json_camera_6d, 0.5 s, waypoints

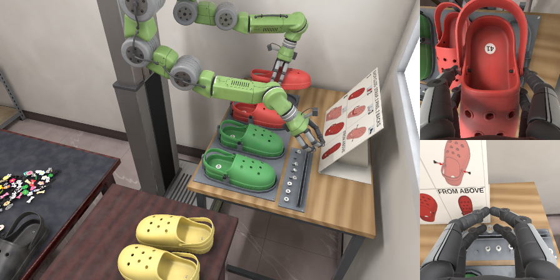R 390 15 1116, 70 66 27, -34 64 -69, 0, tips 18 -7 146, 18 7 146, -18 13 146, -18 -14 146. L 316 -299 1459, -23 80 56, 22 -52 83, 110, tips 18 64 149, 18 -62 150, -18 -53 152, -18 54 152. Base. Camera 898, -3 -75 -66
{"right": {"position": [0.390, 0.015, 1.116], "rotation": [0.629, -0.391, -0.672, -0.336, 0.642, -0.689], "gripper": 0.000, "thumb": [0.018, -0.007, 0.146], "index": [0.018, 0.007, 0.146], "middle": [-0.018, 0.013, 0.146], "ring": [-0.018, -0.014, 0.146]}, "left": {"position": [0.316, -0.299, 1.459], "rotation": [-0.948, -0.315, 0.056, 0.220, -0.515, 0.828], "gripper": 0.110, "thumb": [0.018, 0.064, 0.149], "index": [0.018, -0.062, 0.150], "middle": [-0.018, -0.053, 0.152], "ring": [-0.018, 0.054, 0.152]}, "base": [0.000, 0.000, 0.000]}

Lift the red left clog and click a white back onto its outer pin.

{"right": {"position": [0.390, 0.012, 1.116], "rotation": [0.629, -0.391, -0.672, -0.336, 0.642, -0.689], "gripper": 0.000, "thumb": [0.018, -0.004, 0.145], "index": [0.018, 0.004, 0.145], "middle": [-0.018, 0.008, 0.145], "ring": [-0.018, -0.009, 0.144]}, "left": {"position": [0.375, -0.259, 1.335], "rotation": [-0.999, -0.033, -0.030, -0.026, -0.127, 0.992], "gripper": 0.095, "thumb": [0.018, 0.010, 0.146], "index": [0.018, 0.017, 0.130], "middle": [-0.019, 0.018, 0.131], "ring": [-0.019, -0.017, 0.131]}, "base": [-0.001, 0.000, 0.000]}
